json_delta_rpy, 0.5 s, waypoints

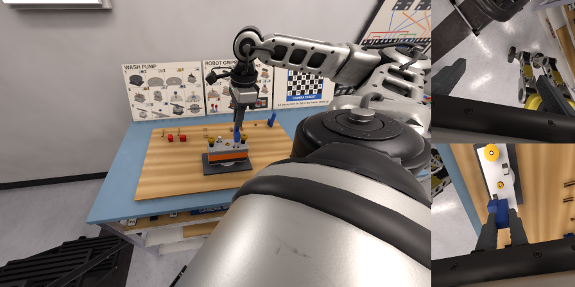R 280 -406 228, 0 0 -100, 73 -68 0, 18. L 288 365 388, 0 0 -100, 0 -100 0, 110. Base. Head -51 45. Camera 92 -63 504, 45 -55 -70, -77 -63 0

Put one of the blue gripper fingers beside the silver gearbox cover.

{"right": {"position": {"x": -0.3, "y": -1.0, "z": -13.3}, "rotation": {"roll": 0.0, "pitch": -0.1, "yaw": -0.1}, "grip": 0.00}, "left": {"position": {"x": -0.3, "y": -0.1, "z": 0.1}}}
